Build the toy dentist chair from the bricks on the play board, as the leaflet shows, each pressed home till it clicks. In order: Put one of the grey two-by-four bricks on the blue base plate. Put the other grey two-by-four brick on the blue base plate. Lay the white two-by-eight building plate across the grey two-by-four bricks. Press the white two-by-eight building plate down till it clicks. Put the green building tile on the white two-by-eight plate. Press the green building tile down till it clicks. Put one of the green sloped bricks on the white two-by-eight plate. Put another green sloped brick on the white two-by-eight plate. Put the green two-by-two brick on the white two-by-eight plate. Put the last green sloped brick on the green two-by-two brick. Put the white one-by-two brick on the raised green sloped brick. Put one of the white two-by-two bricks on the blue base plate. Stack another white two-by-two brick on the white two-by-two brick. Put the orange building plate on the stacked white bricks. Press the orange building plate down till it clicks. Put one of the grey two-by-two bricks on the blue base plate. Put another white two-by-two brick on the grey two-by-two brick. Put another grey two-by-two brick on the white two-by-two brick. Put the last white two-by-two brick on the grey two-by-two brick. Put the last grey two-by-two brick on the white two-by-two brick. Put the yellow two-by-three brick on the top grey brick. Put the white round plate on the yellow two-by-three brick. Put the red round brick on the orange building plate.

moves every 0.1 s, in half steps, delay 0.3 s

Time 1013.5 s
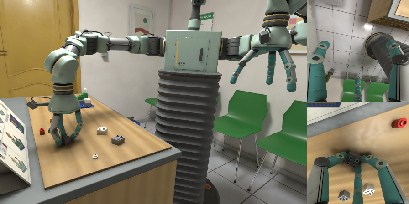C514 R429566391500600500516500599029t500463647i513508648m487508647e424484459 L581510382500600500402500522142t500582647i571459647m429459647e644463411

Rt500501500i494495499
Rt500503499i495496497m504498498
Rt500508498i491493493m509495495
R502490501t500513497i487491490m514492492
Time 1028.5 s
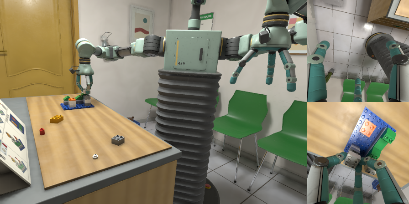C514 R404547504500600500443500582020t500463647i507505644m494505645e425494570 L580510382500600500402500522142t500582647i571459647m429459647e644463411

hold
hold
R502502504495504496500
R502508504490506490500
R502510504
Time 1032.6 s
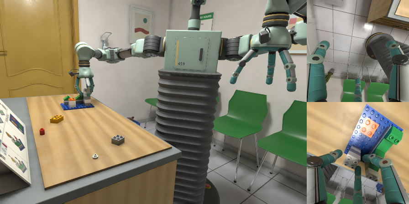C514 R404551504504600496446506584046t500451646i519511647m481511647e427497572 L580510382500600500402500522142t500582647i571459647m429459647e644463411

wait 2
R507458495
R512422482500498500500e480476481
R535416444499494502500
R561440403500490500500
R581472372502488501500
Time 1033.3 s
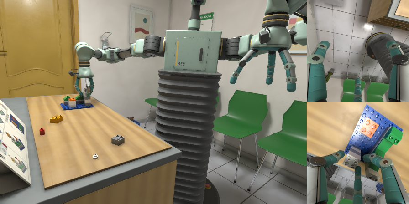C514 R405550504505600496446506584044t500455647i520512647m481511647e427497572 L580510382500600500402500522142t500582647i571459647m429459647e644463411

R586492359502486501500
R588502357500482503500
R589504359500480503500
R591504360499478502500
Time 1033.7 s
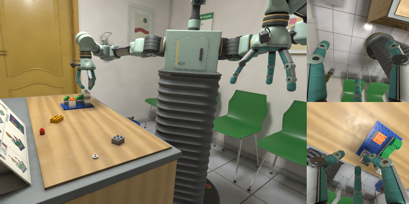C514 R413539490504600496442506581044t500455647i520512647m481511647e418492561 L581510383500600500402500522142t500582647i571459647m429459647e644463411

R591504360499478502500
R591506357499478502500e487424307
R589506356500478503500e505426303
R590506354499478502500
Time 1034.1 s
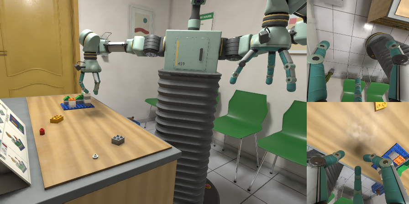C514 R427540465502600498433503574044t500455647i520512647m481511647e407483534 L580510382500600500402500522142t500582647i571459647m429459647e644463411

R590506354499476502500
R592506356500478500500
R589506356500478500500
R589506356500482500500
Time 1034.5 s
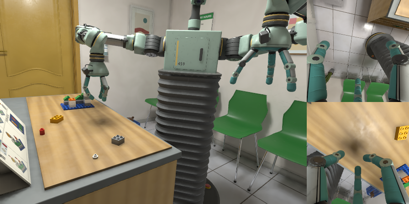C514 R442541440501600499424501565044t500455647i520512647m481511647e407471500 L580510382500600500402500522142t500582647i571459647m429459647e644463411

R587510362499482502500
R577534380499486502500
R560560407499490502500
R535576444
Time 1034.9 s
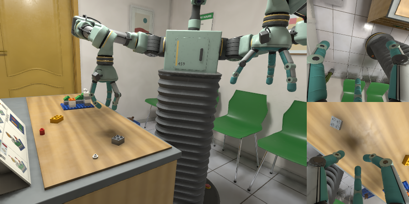C514 R457543414501600500416500554044t500455647i520512647m481511647e417467470 L581510382500600500402500522142t500582647i571459647m429459647e644463411

R515572476
R501550496
R497528503498498499500
R499510502
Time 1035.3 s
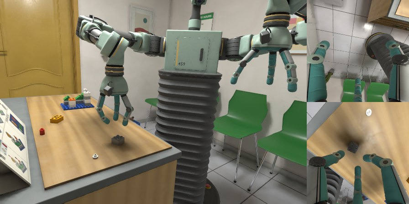C514 R469552396500600501413499549044t500455647i520512647m481511647e431472451 L581510382500600500402500522142t500582647i571459647m429459647e644463411

hold
hold
hold
hold
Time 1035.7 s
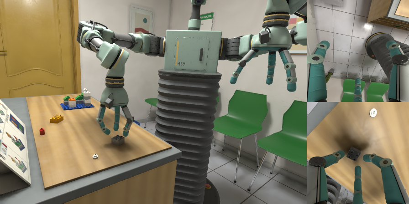C514 R469559395500600500412500548044t500455647i520512647m481511647e431476450 L581510382500600500402500522142t500582647i571459647m429459647e644463411

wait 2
R497496503
hold
R497498503
R499498504
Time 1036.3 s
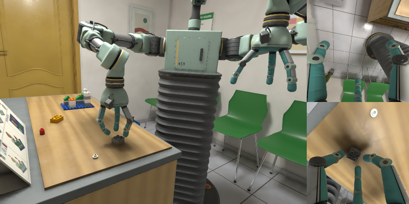C514 R469559395500600500412500548044t500455647i520512647m481511647e431477450 L581510382500600500402500522142t500582647i571459647m429459647e644463411

hold
hold
hold
R500524503t500505500i496497500m505497500
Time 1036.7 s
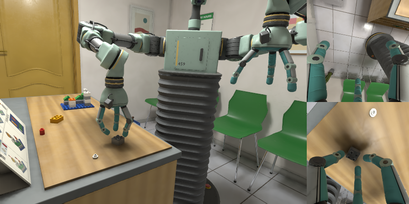C514 R469559395500600500412500548044t500455647i520512647m481511647e431477450 L581510382500600500402500522142t500582647i571459647m429459647e644463411

R500546503
R499546504t500505500i496497500
R500526503t500505500i495497500m505497500
Rt500505500i495498500m505497500
Rt500505500i495497500m505497500
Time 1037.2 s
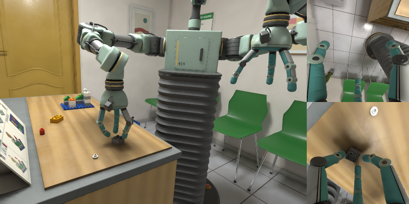C514 R469562395500600500412500548038t500458647i518510647m483510647e431479450 L581510382500600500402500522142t500582647i571459647m429459647e644463411

Rt500499500i495497500m501499500
Ri495497499
Rt500499500i494496499
Rt500506499i495497497m507496497
